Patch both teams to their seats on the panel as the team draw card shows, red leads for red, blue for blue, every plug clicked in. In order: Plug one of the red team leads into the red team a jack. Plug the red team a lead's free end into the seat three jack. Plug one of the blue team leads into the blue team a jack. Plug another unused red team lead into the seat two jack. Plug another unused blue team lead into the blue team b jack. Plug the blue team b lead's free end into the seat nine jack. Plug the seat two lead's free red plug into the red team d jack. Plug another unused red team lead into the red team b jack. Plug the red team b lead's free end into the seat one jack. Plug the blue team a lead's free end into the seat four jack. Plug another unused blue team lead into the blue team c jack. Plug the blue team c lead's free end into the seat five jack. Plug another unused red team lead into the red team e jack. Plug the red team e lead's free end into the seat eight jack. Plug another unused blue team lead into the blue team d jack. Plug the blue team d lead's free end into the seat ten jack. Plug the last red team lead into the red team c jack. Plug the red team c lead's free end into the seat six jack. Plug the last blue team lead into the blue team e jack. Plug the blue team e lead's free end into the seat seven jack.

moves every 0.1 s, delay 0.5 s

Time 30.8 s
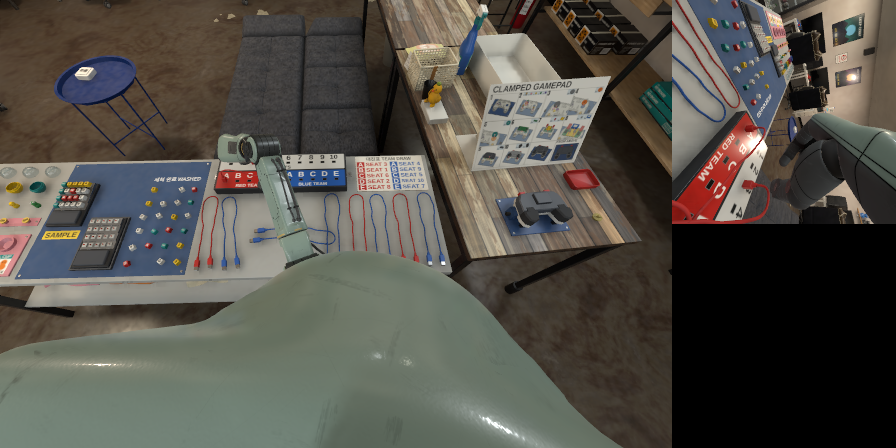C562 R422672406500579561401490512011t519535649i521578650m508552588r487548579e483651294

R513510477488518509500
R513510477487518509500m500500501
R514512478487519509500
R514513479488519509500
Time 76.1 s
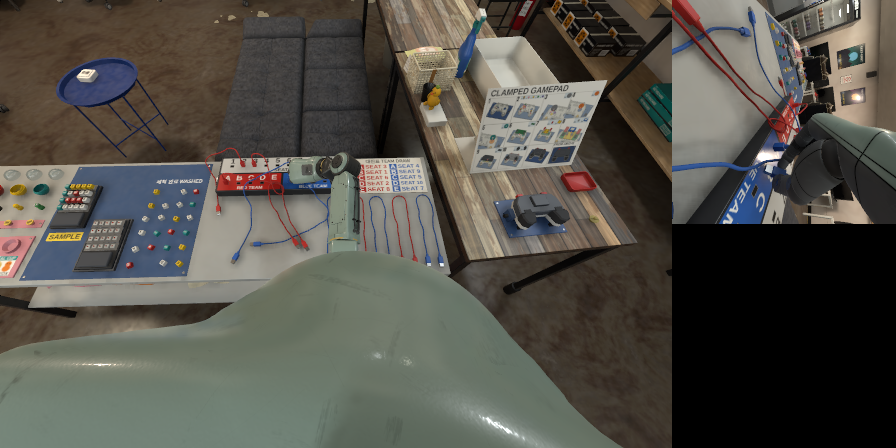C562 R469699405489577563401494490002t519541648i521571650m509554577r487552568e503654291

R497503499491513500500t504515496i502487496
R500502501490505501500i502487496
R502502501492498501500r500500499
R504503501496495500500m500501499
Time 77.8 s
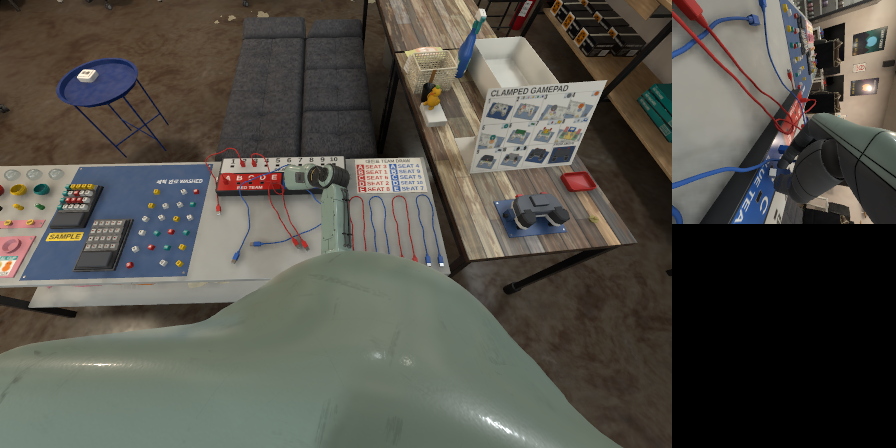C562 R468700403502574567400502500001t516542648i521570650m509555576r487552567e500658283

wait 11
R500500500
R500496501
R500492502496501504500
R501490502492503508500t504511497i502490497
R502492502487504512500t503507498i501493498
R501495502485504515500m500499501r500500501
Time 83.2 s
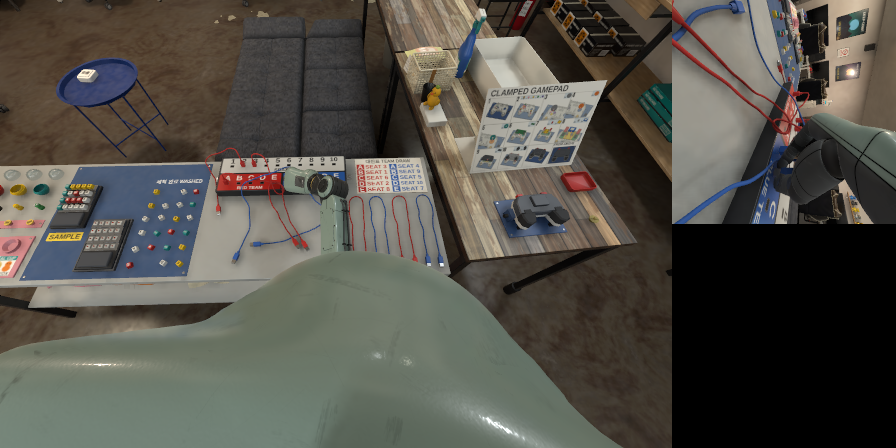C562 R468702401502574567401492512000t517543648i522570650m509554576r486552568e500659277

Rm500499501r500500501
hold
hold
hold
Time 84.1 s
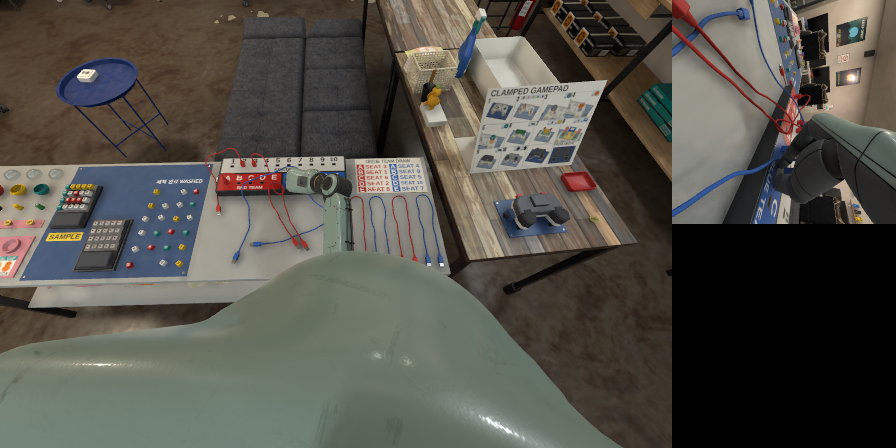C562 R469702401500574567401492509000t518542648i522569650m509553577r486552569e501659278

R500488500
R500492500
hold
hold
hold
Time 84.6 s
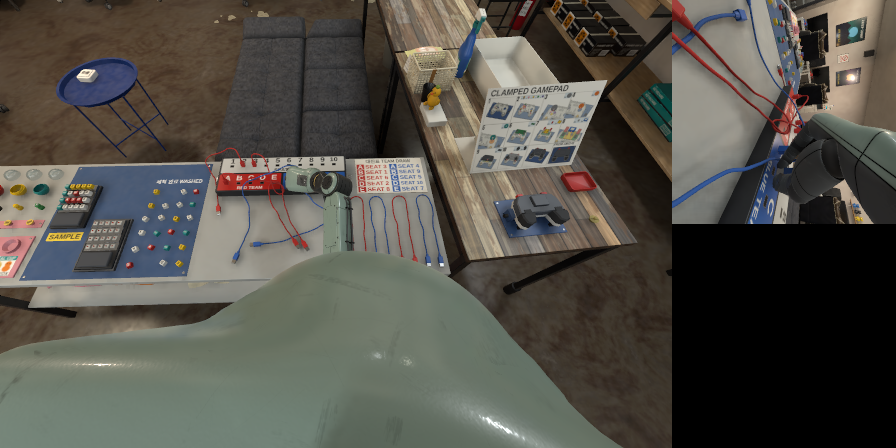C562 R469700401500574567401492509000t518542648i522569650m509553577r486552569e501659278

hold
R500498500499500500500
R499490499498499500500
R497481497497499500500
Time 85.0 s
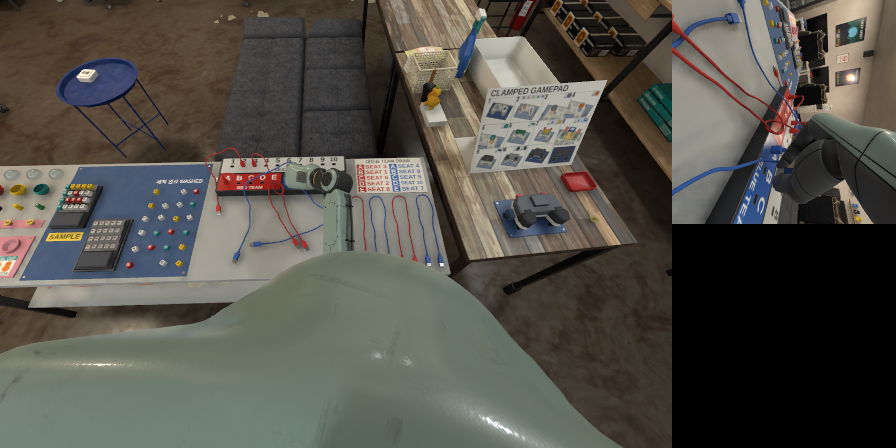C562 R469697401500574567401492509000t518542648i522569650m509553577r486552569e501659278

R490478488493497500500
R481481477487495501500
R475489467483494500500t502507498m499500501r500499500
R471497461480493499500t502509498i501492498m499500500
R469501457477492499500t502510497i502491497r500500499
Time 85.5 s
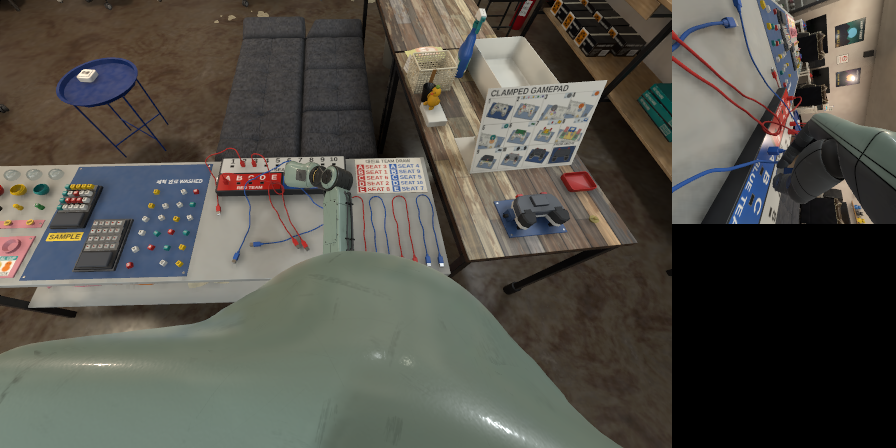C562 R468694401499575566401492508000t518542648i522569650m509553577r486552569e501659279

R469502456476492499500t502511497i502489496m500501499
R470503456476492498500t502512496i502487495
R471503456475492497500t502514496i502487495
R472503456475492496500
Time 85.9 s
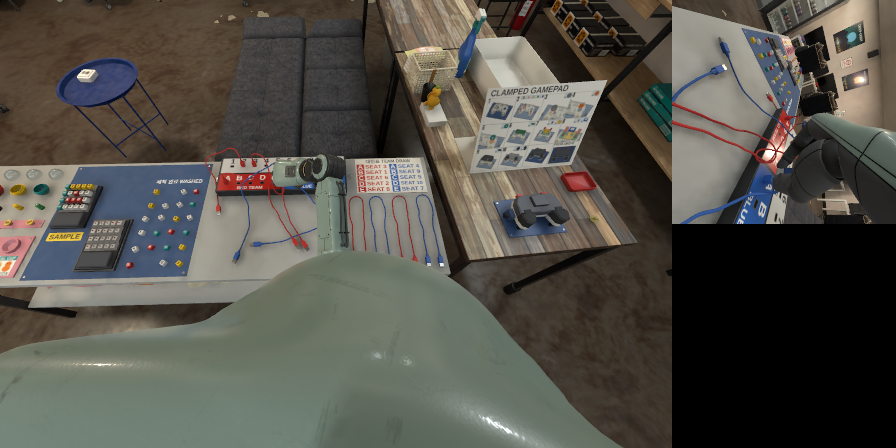C562 R459688389495587549400493502000t518543648i522569650m508553577r486551569e499658281

R473503456475491495500
R474504455475491495500
R475506455476492495500
R476511455477493494500
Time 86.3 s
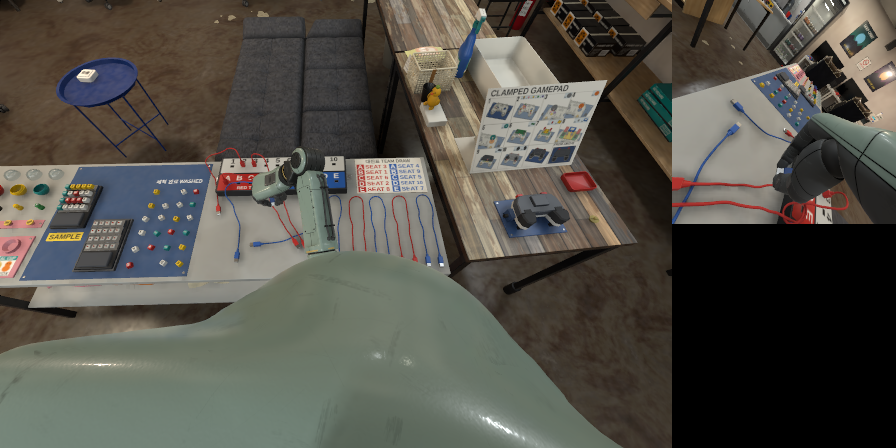C562 R446689368494599515400495493000t518543648i522568650m508554576r486552568e495657284

R477516458478493493500
R483524468481493494500
R490530479485494495500
R496529489490497497500
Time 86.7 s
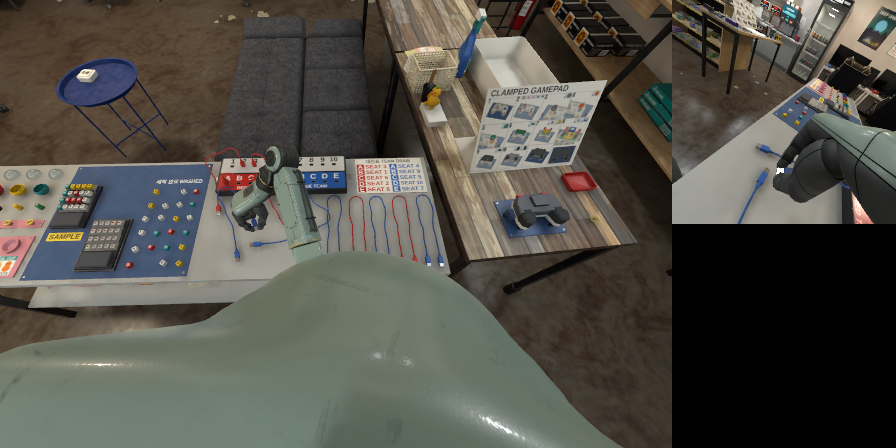C562 R434691346502598478402498481000t518543648i522568650m508554576r486552568e489654289

R499526496496499499500
R500521499499500500500
R500515500
R500508501t502511496i501489496m500500499
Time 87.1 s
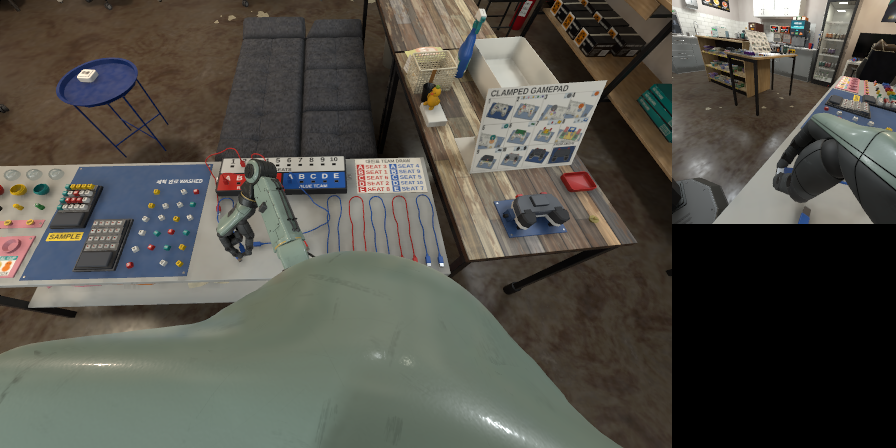C562 R426699329515586451404500471000t518543648i522568650m508554576r486552568e482651292

Rt502507498i500493498r500500499
Rt502506498i501494498m500499500r499500500
Rm500499501r500500501
Rt501505499i501495499
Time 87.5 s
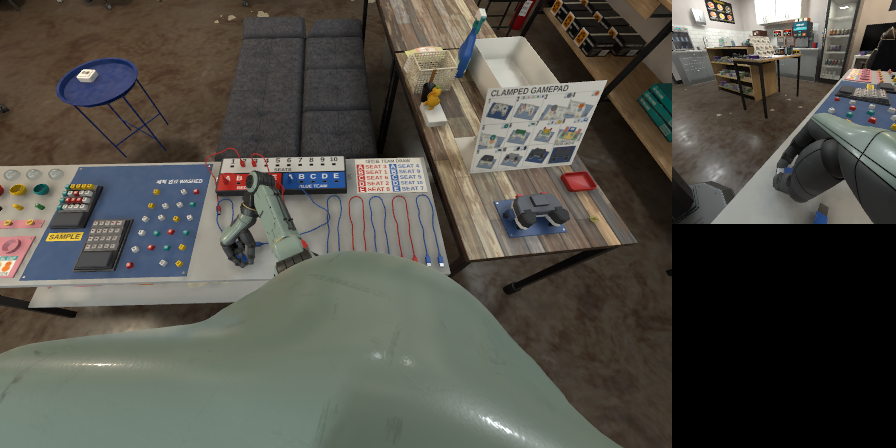C562 R425710327518581445405500469000t518543648i522568650m508554576r486552568e478649296

Rt500502500i500498500m500501500r501500500
Rt499500500i499500500m500501499r500500499
Rt500499500i500500499
Ri500500499
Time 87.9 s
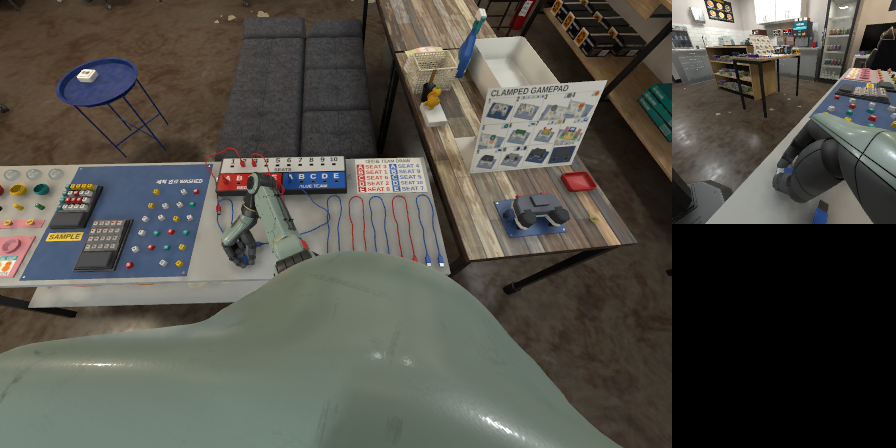C562 R425711327518582445405500469000t519543648i522569650m508554576r486552567e478648296

Rt500499500i500501500
Rt499497500i499503500
Rt500493500i499507500m500500502r500499503
Rt500491500m500498507r500498507
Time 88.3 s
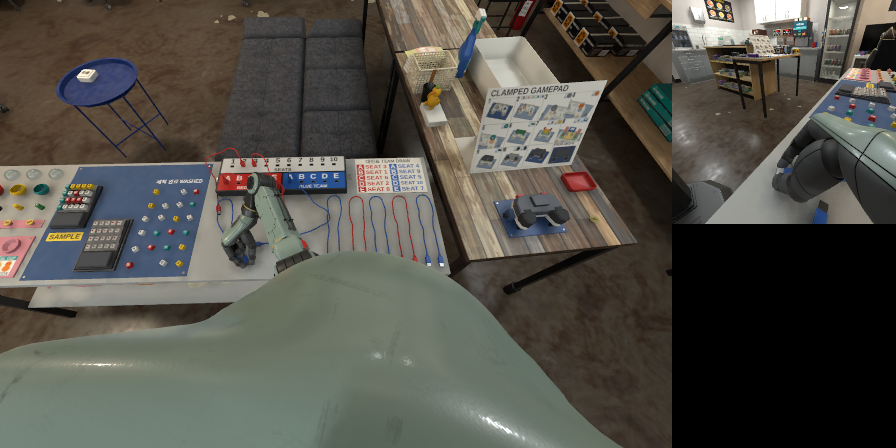C562 R425711327518582445405500469001t519542649i521570651m508554576r486552568e478648296

Rt500492500m500499505r500497508
Rt500495500i500501500m500499508r500498508
Rt500497500r500499505
Rm500501505r500500504
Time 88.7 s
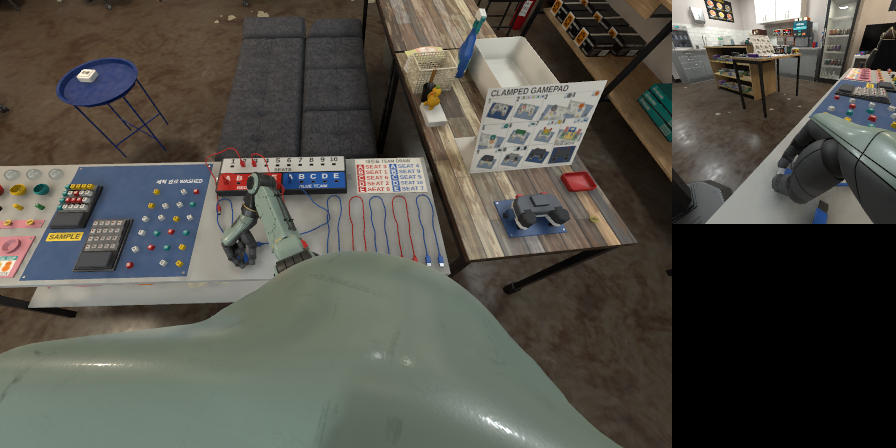C562 R425711327518582445405500469004t519541649i521572650m508554576r486552567e478648296

Rt501499500m500500503
Rt501501500m500500503
Rt500502500
Rt500503500m500500502
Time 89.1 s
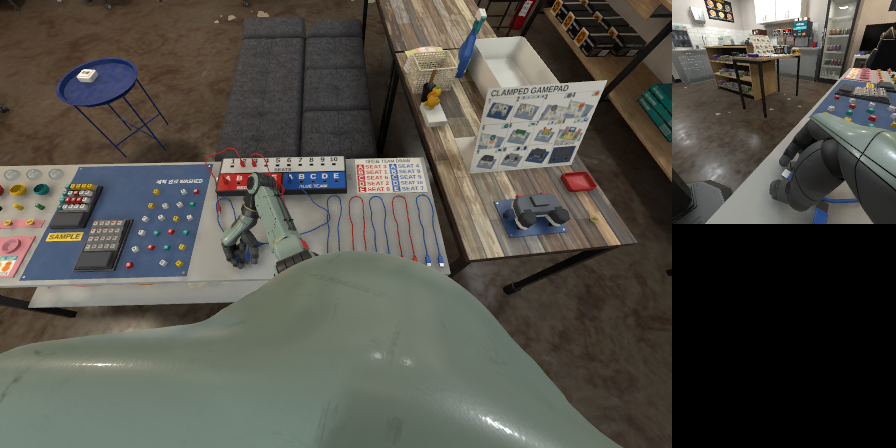C562 R425711327518582445405500469014t519533648i521578650m508553583r486548577e478649296

hold
R500495500t500502500
R500489500
R500487500
R500487500
R500492500
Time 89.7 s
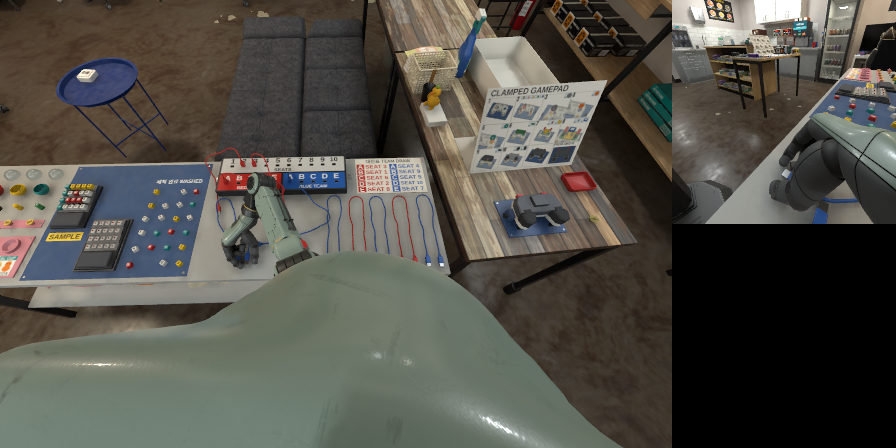C562 R425711327518582445405500469013t520533648i521578650m508553588r486548580e478649296

hold
hold
R499490504502500501500
R496479508504500502500
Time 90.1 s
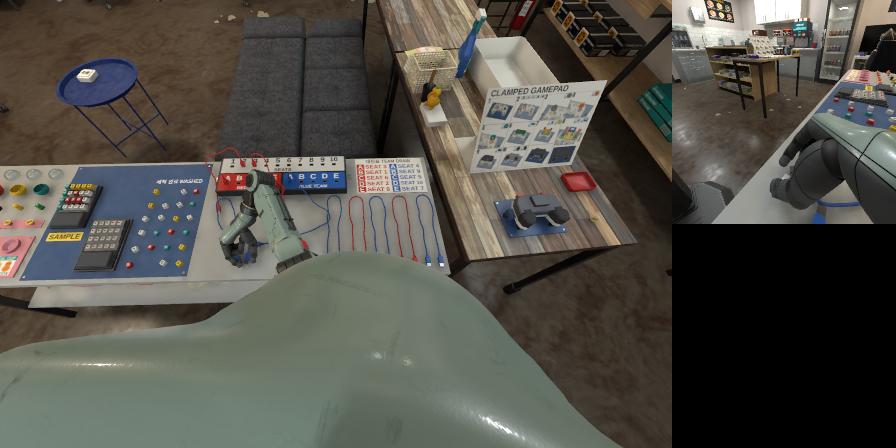C562 R425707327518582446405500469011t520535648i521577650m508553589r486548580e479649295

R494472512508500503500
R492469516511500503500
R490470520513500504500
R489473523514500505500
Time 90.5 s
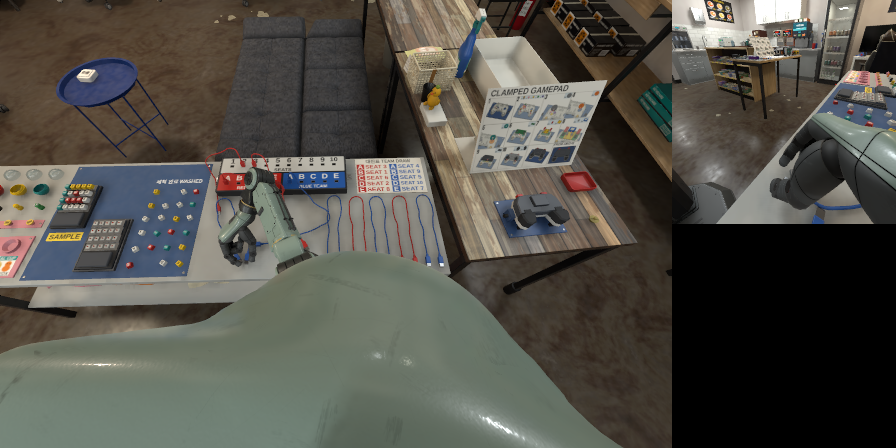C562 R425705327518582445405500469011t520535648i521577650m508553589r486548580e479649295

R489479523512500504500
R489486522510500503500
R491498518507500502500
R494508513504500502500
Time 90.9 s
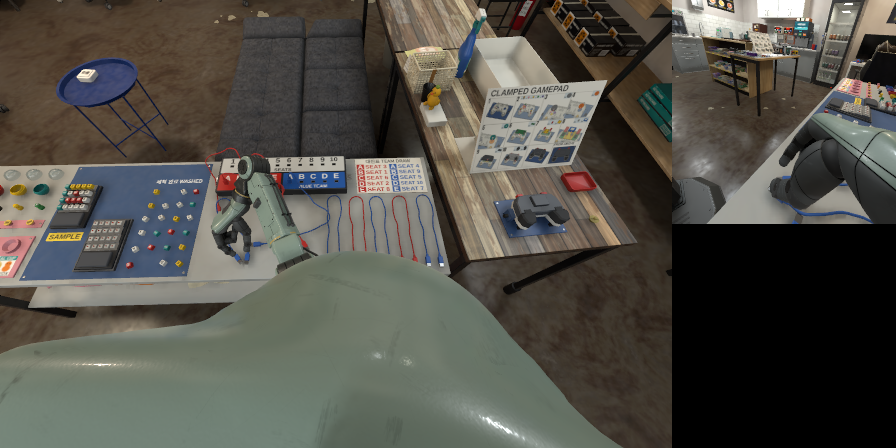C562 R423694333514589456405500469011t520535648i521577650m508553589r486548580e479649295

R497507506
hold
R500500500
hold
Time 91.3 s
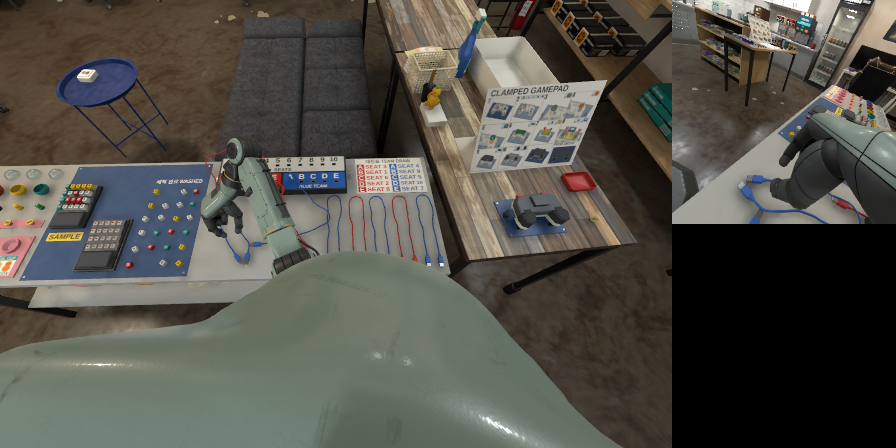C562 R418685344509596473405500469011t520535648i521577650m508553589r486548580e477647297

hold
R505508494497502499500
R510517488492504498500
R514524484488506497500
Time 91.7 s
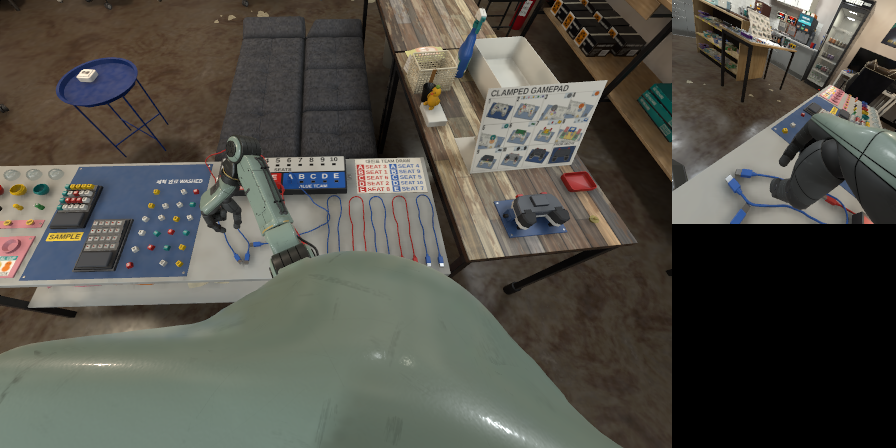C562 R416687348507597477405500469011t520535648i521577650m508553589r486548580e476646299

R516528483485508496500
R516530483484509496500
R513528485485508497500
R509525490489505498500
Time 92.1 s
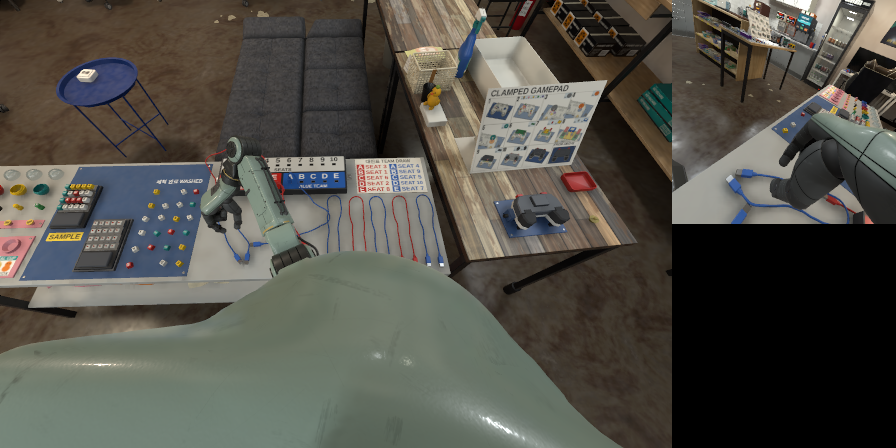C562 R417688346508597475404500470011t520535648i521577650m508553589r486548580e477647298

R506523495494503498500
R503517498498502499500
R501512499
R500506500
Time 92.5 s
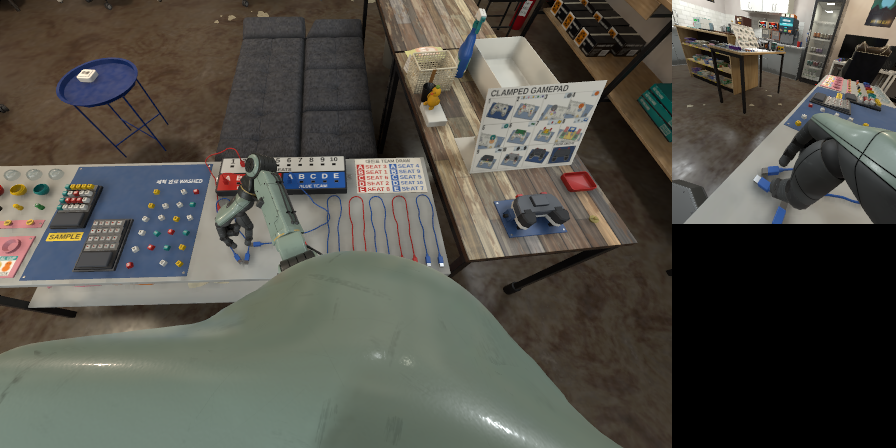C562 R423700338508588454402500482011t520535648i521577650m508553589r486548580e481649296

R499502500500500500500
R498501500
R497501500
R496501499t498500500
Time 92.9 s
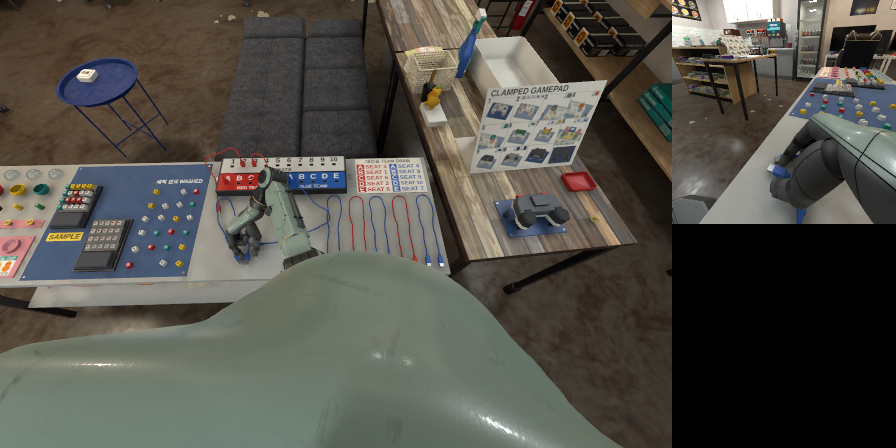C562 R426710334507582443401500488011t520535648i521577650m508553589r486548580e482649297

R495500499
Rt497501500
hold
hold
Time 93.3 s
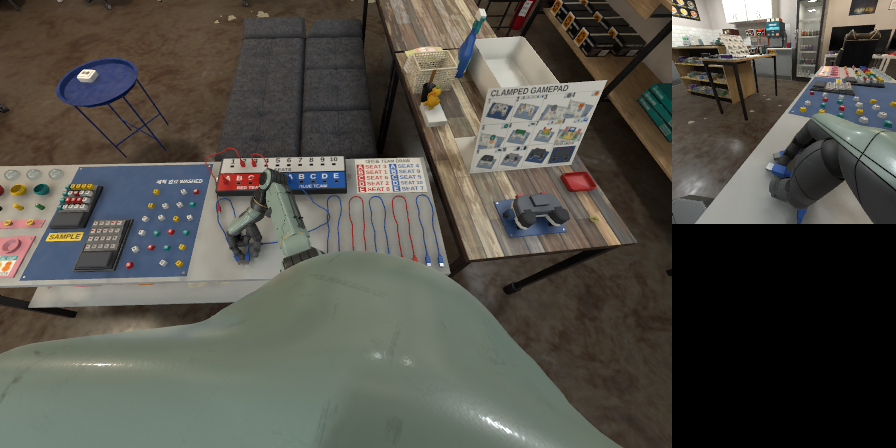C562 R426711335507582443401500488011t521535649i521577650m508553589r486548580e482648297

Rt499504500i500497500
Rt499506500i500496500
Ri500496500
Rt499506499i500495500
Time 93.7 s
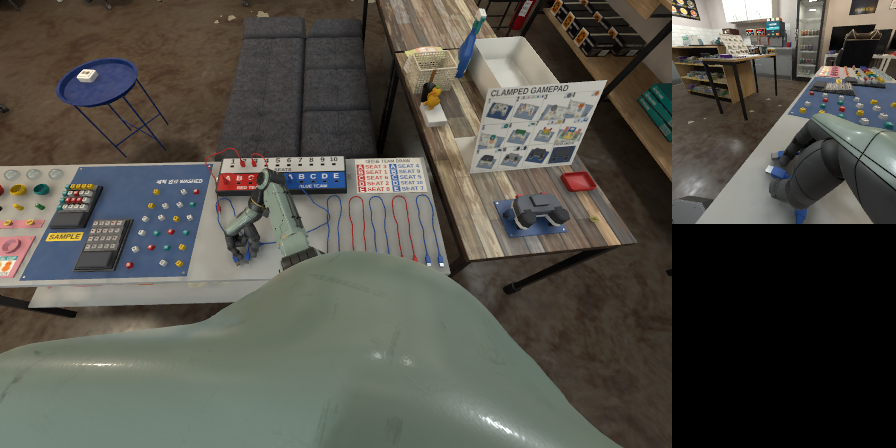C562 R424711335507582443401500488012t520534649i521577650m508553589r486548580e481648298

Rt499506499i501495500
Ri501495500
Rt499502499i500498499
Rt500507498i501493498m500500498r500500498
Rt500512496i502488496m500500496r500500496
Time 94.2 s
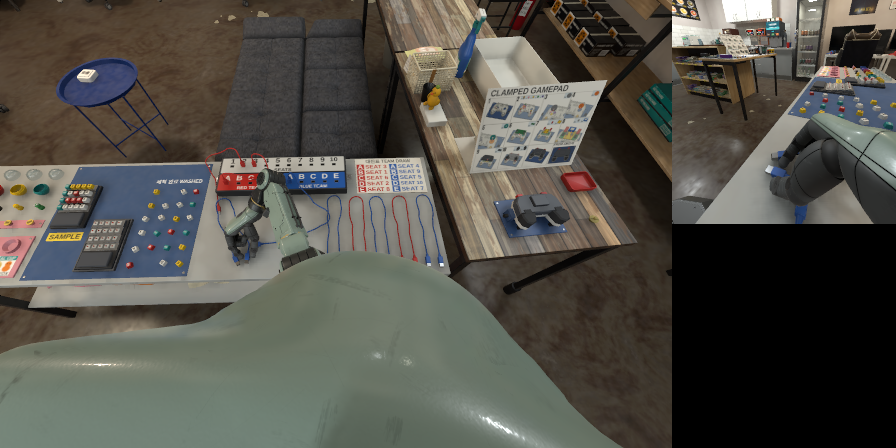C562 R424711335507582443401500488007t521538649i521574650m508553589r486548580e481648297

Rt500509497i502491497
Rt500505498i501496498m500500496r500500496
Rt500505499m500500496r500500497
Rm500500496r500500497
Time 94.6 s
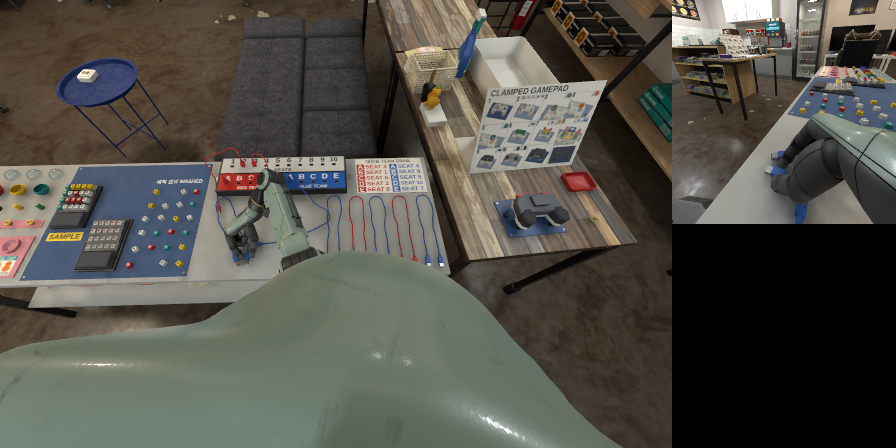C562 R424711335507582443401500488003t521540649i521571651m508553589r486548580e481648297

Ri500495499m500500496r500501497
hold
Rm500500497r500501497
hold
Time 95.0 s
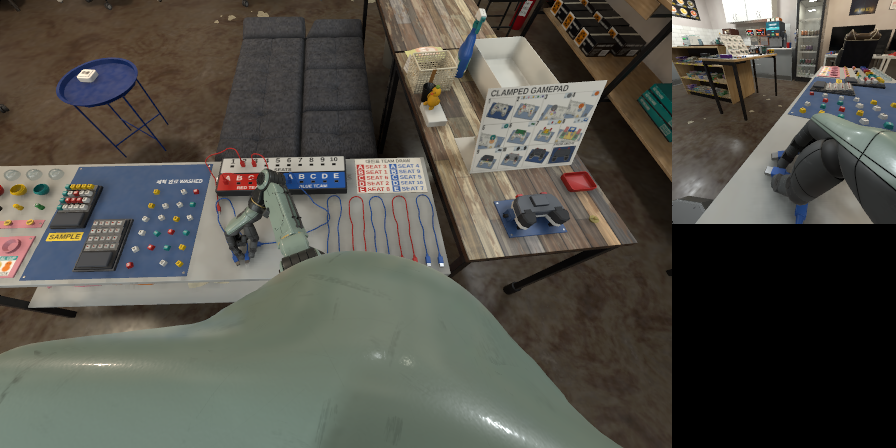C562 R424711334507582443401500488001t520541648i522570650m508553585r486549575e481648297

R500496500t500506498i501493498m500501498r500501498
R500487500t500507498i501492498m500501498r500501498
R501476501502500501500t501508498i501491498m500501498
R504466503506501501500r500501499
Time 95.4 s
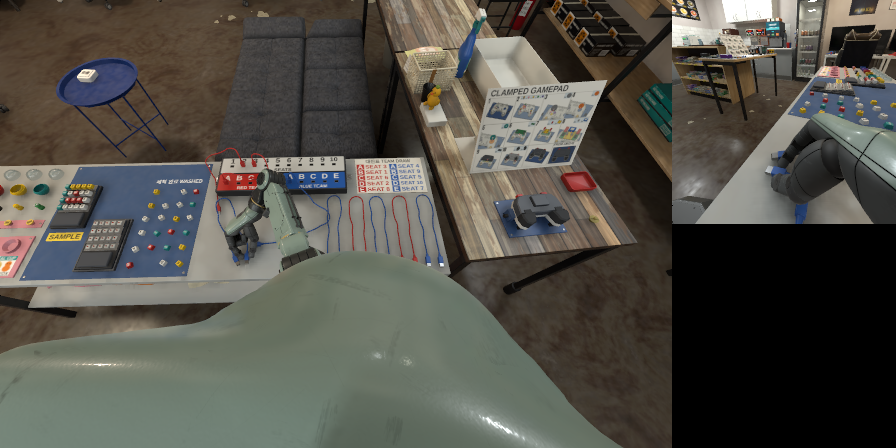C562 R424711334507582443401500488002t520541648i521571650m508553580r486549572e481648297

R510463511510503502500t501509498i501491497m500500499r500501499
R518465524514503504500t502511497i502489496
R525470535517504504500t502513496i502487495
R528476540519505504500t502515495i502486495
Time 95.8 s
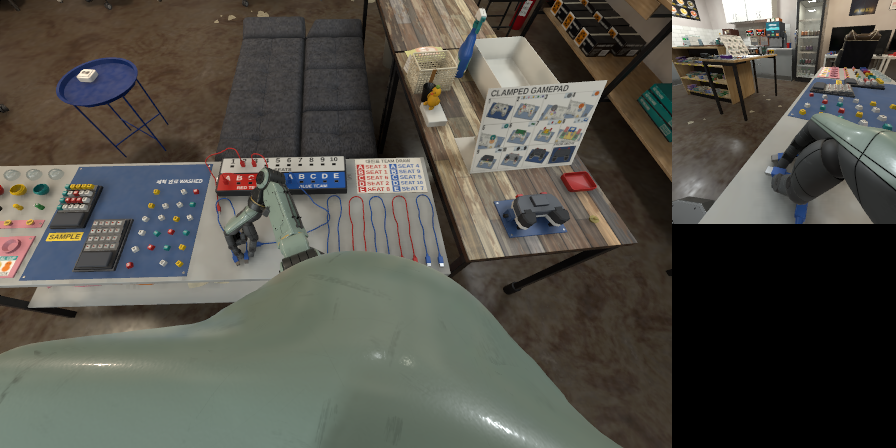C562 R424709334507582443401500488002t520541648i521571650m508554578r486550569e481649297

R530481542521505505500t503517494i503484494
R531484542522505505500t503518494i503482494
R531488542523505505500i503482493
R531491543524505505500
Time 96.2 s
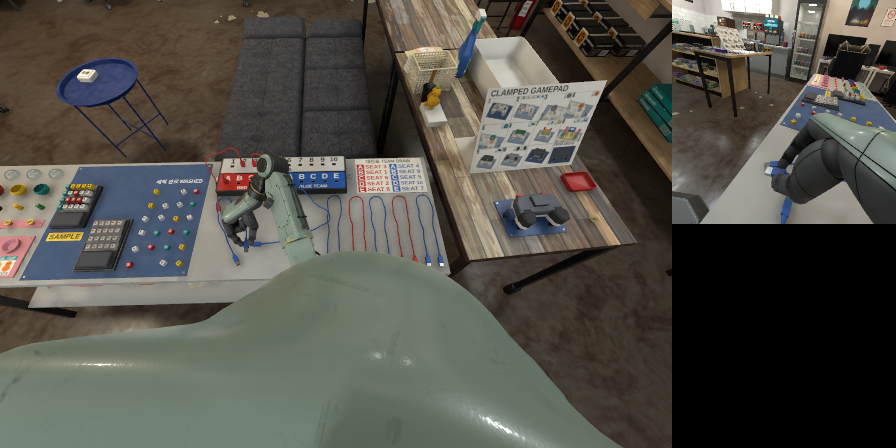C562 R428694341502590457400498491002t520541649i521570650m508554576r486552568e485652293

R531494544524506505500
R531497544523506505500
R530500543521505504500
R528503541519504504500
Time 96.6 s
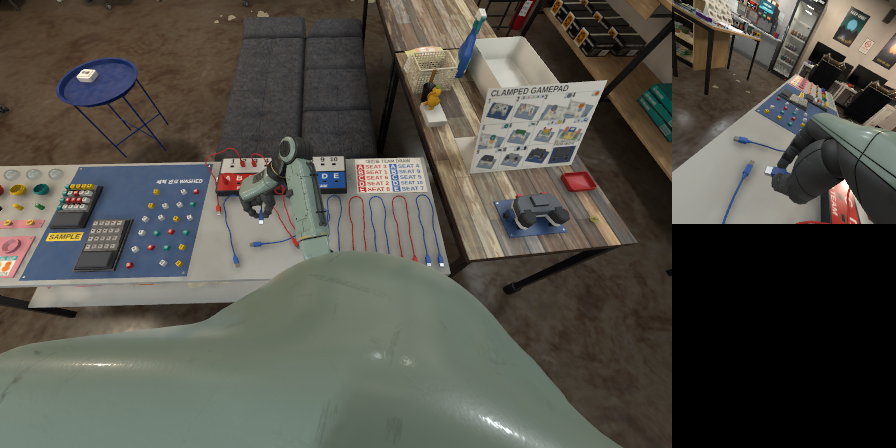C562 R441685360493599487400492498001t520542648i522570650m508554576r486552567e492653292

R525506537516504503500
R521507532512503502500
R515509524509502502500
R510513515506502501500
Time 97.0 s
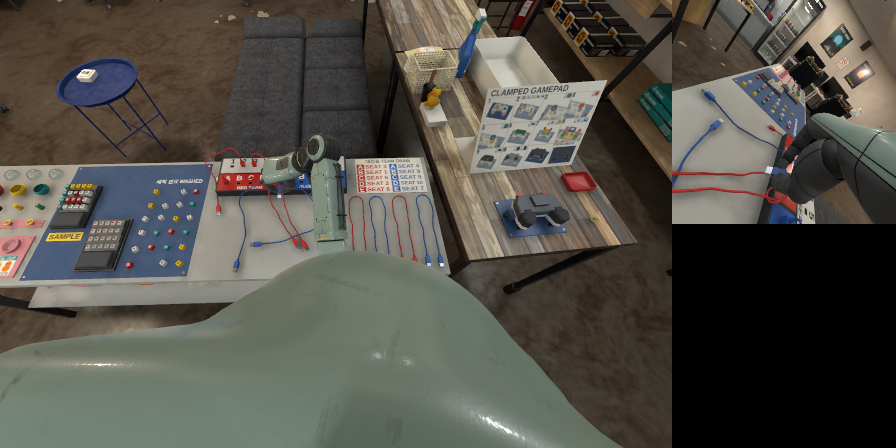C562 R455681381485596524401484502001t520542648i521570650m508554576r486552567e499654290

R505513507503501500500
Rt503515495i503485495m500500499
Rt503513496i502487496
Rt502507498i501493498
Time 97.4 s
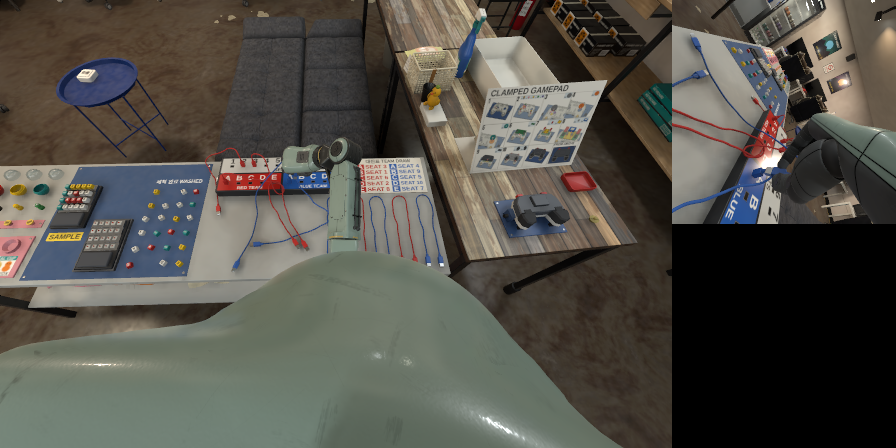C562 R466683399483587546402479503001t520542648i521570650m508554576r486552567e503653292

R500501500
hold
hold
hold
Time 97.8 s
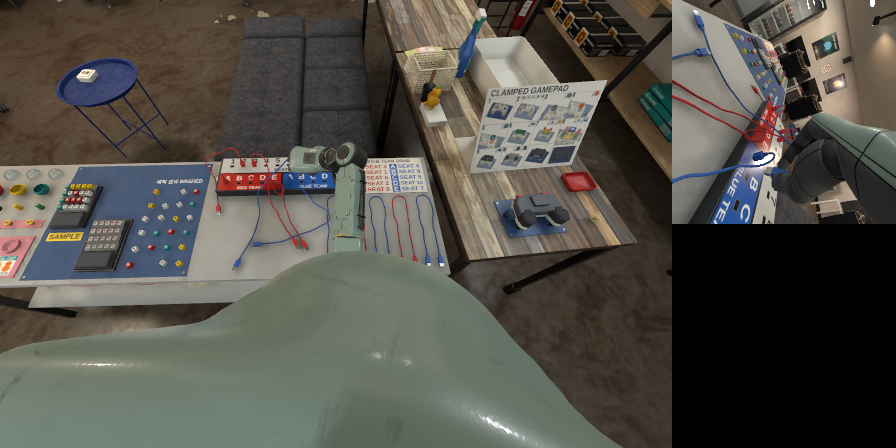C562 R469687403482584551403478503001t520542648i522570650m508554576r486552567e504653293

R499504503490498501500
R498509506480496501500t502506499i501493498
R499512506485496500500t502508498i501492497
R499514503494498500500t502509498i501491497
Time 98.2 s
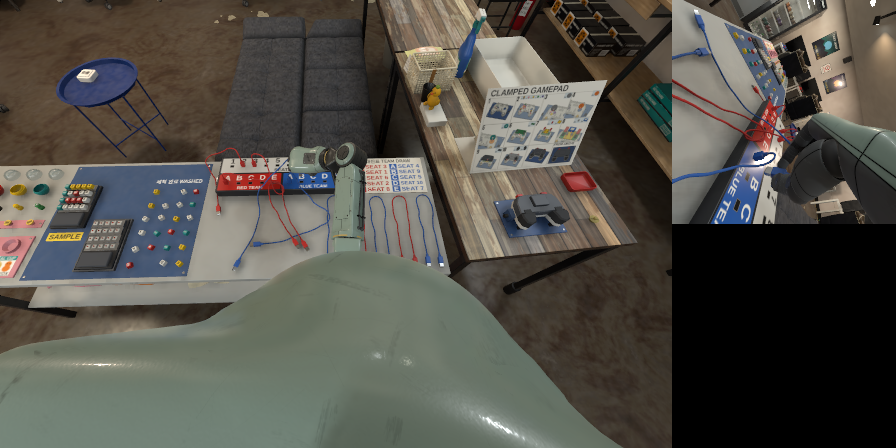C562 R469687403483584551403478503002t521542648i521570650m509554575r486552567e504653292

R500513500t502511497i502490497
R500510499t502509497i501492497
R500509500t502506498i501495498
R500507501m500500501
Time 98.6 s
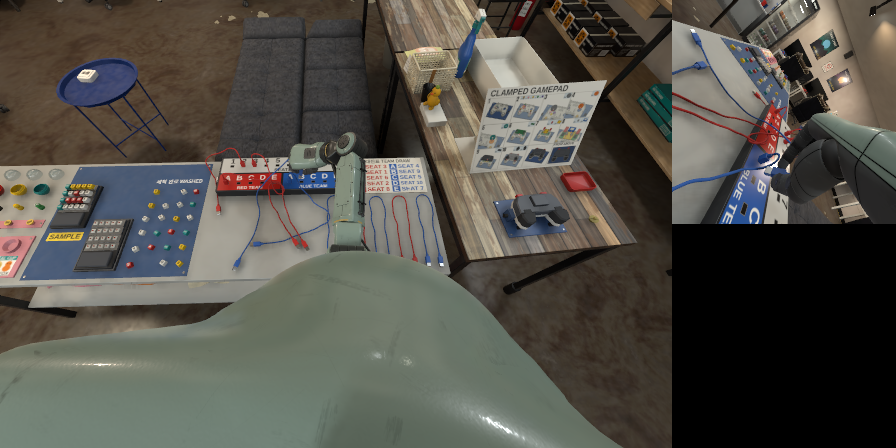C562 R468691404480592534403478503002t521541649i521570650m509554575r486552567e505647303

R501504502t499505499r500500501
R502501503m500500502
R503500503501501499500
R503500503503500498500
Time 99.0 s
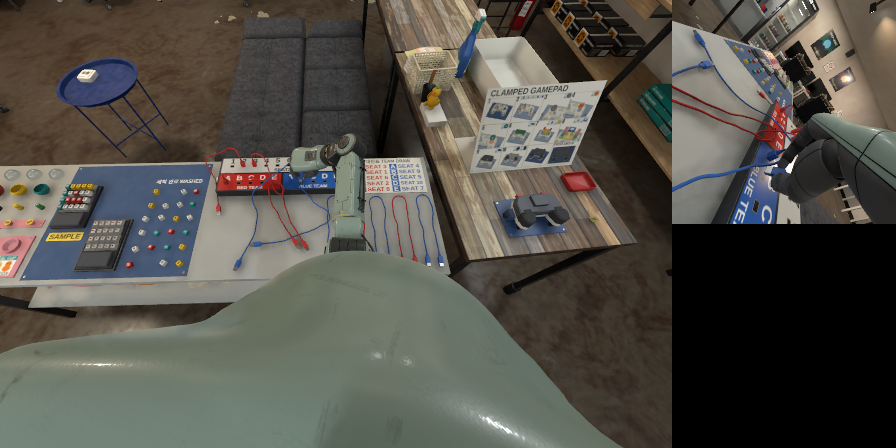C562 R468696405480592532403477503002t521542648i521570650m509554575r486552567e505646305

R500501500506498494500
R497502497510496491500
R495502494514494491500
R496503492516493492500t501506498i501493498r500499501
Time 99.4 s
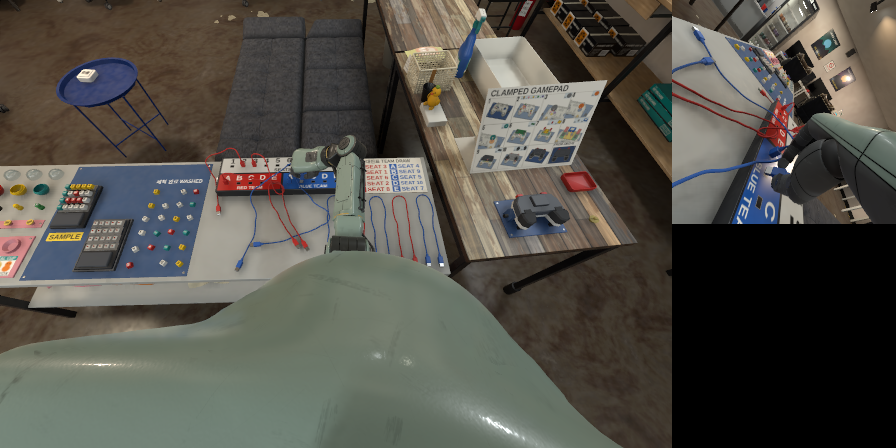C562 R469698406480592533403478503002t520541649i522571650m509554577r486552568e505646305

R497505492515496494500t501508498i501492498r500499500
R497506492514500497500t501509497i501490497m500500499r500500499
R496507492512506499500t502510497i502489497
R496507493510512499500t503511496i502488496
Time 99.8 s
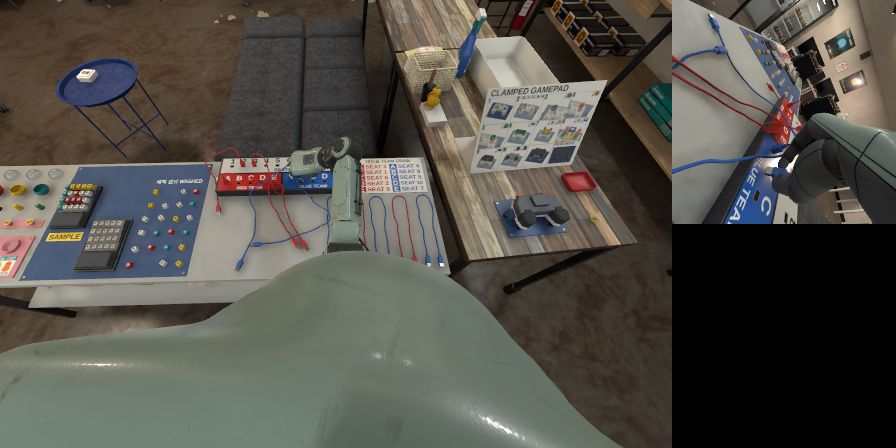C562 R469698406487589543401487497002t519541649i522571650m509554577r486552568e504648302

R497506496505515500500t503512497i502486496
R497505499501514500500t504512497
R500504501500506500500m500500499
R503503500499498500500t504513496
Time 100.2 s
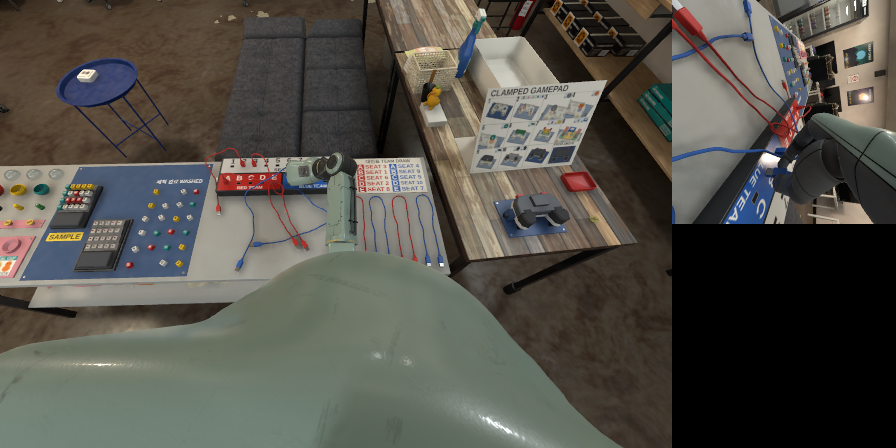C562 R468699403492578562400497492001t517542648i521571650m509554577r486551568e502654291

R505503500499495500500
R505502500500495501500
R503502501500497501500
hold
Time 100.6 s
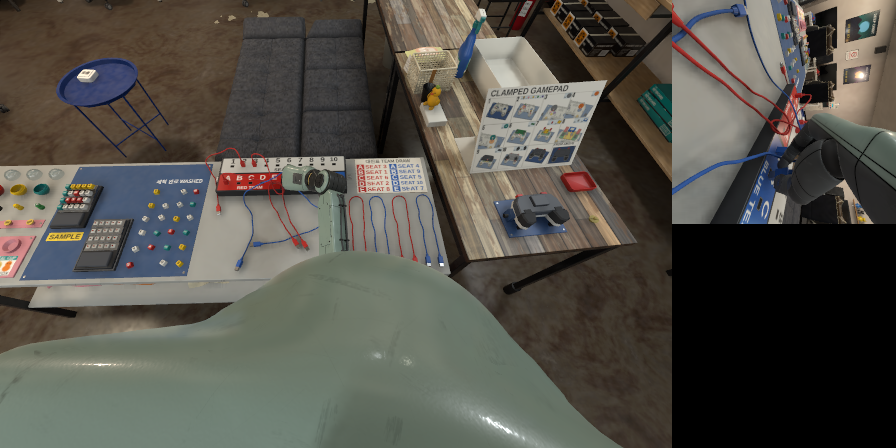C562 R467700402506574567401498511001t516542648i521570650m509554576r486551568e500659279

hold
hold
hold
hold
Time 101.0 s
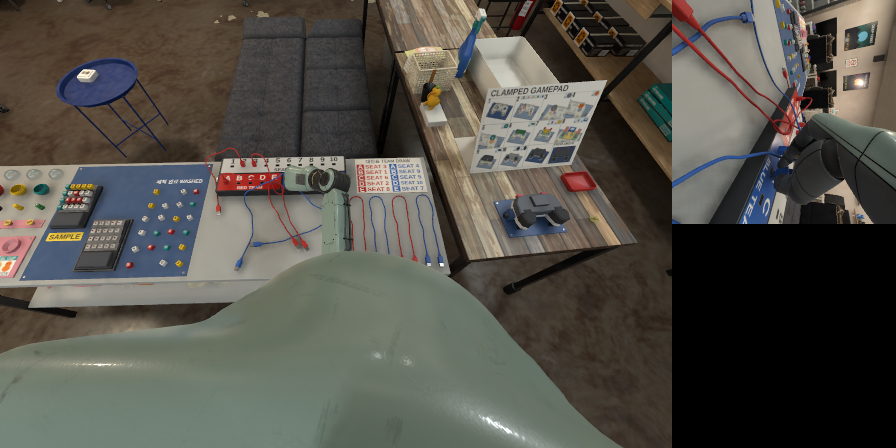C562 R468700402501574568400497504000t517543648i521570650m509554576r486551568e500658280

hold
hold
hold
hold
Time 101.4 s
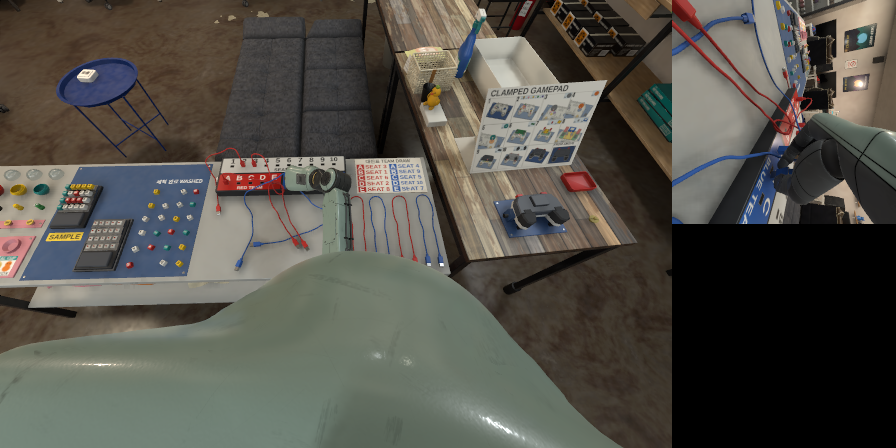C562 R468700402500574568400497504000t517543648i521570650m509554576r486551568e501658280

hold
hold
hold
hold
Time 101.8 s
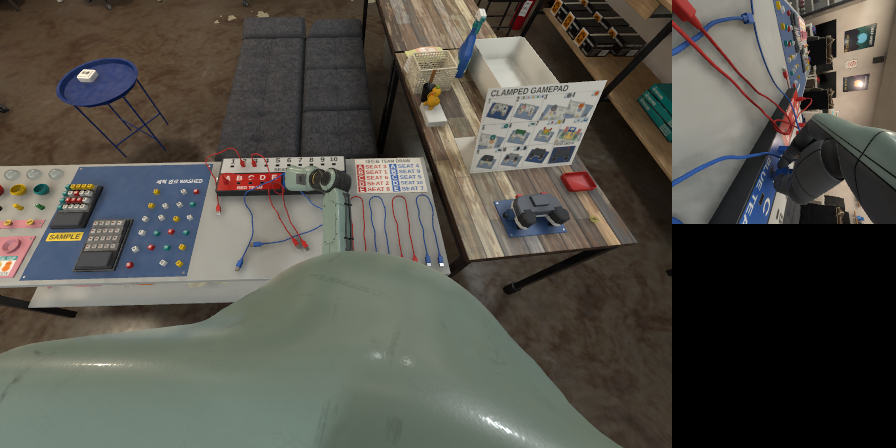C562 R468700402501574568400497504000t517543648i521570650m509554576r486551568e501658280

hold
hold
hold
hold
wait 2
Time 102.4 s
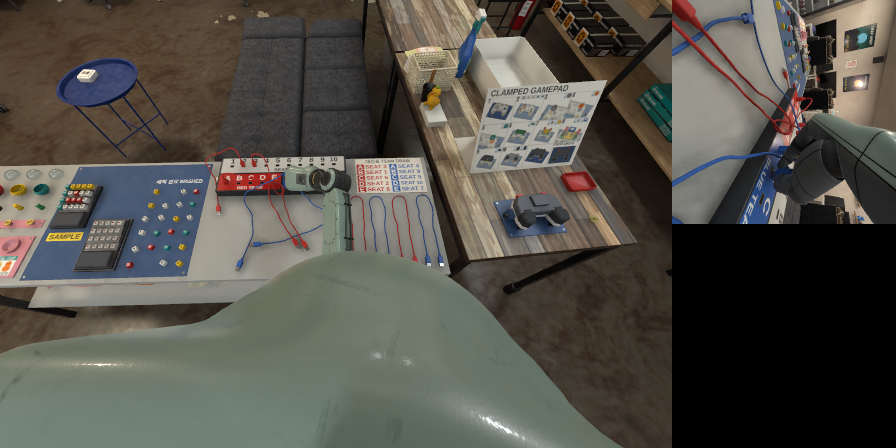C562 R468700402501574568400497504000t517543648i521570650m509554576r486551568e501658280

hold
hold
hold
hold
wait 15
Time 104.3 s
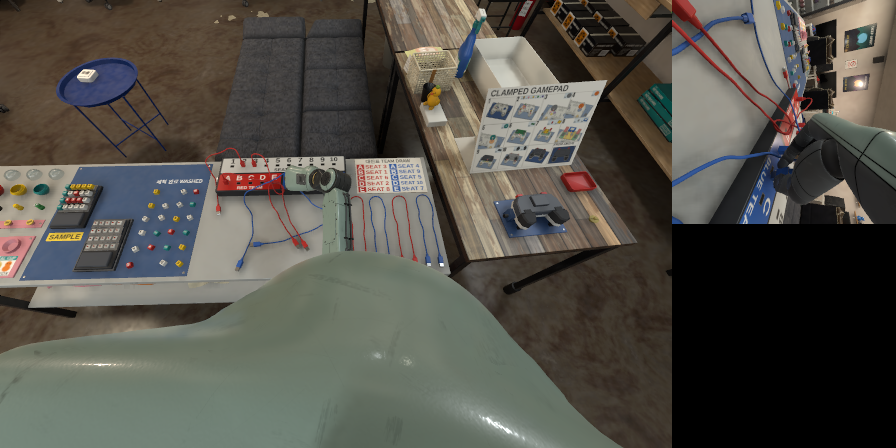C562 R468700402501574568400497504000t517543648i521570650m509554576r486551568e501658280

hold
hold
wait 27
R500495500
R500489500
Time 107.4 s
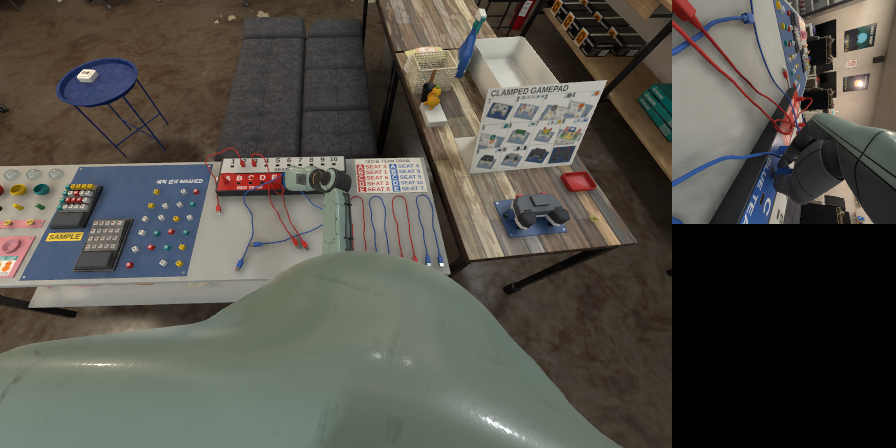C562 R468700402500574567400497504000t517543648i521570650m509554576r486551568e501658280

R500486501t503509498i502490497
R499487500t502506499i501493498
R499492500m500500501
Rr500500501
Rm500500502
hold
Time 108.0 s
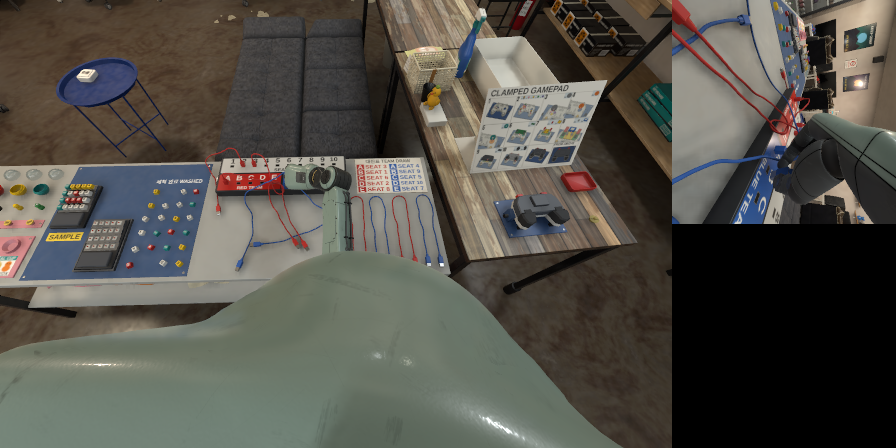C562 R468697402501574567400497504001t518542648i521570650m509554576r486551568e501658280

R500498500
R500489500499500500500
R499479498498500500500
R491475491494501500500
